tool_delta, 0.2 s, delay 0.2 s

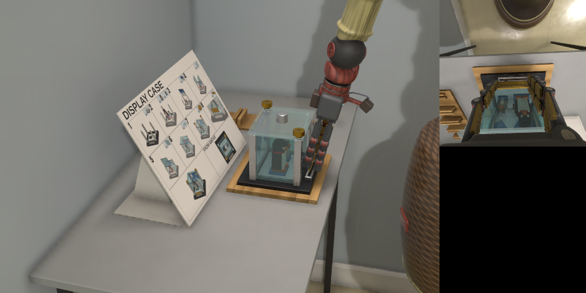R 216 725 1312, -19 98 6, -30 0 -95, 73. Base. Camera 794, -1 47 88, 100 3 0

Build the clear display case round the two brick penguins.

R501500510500500500492 B500500500
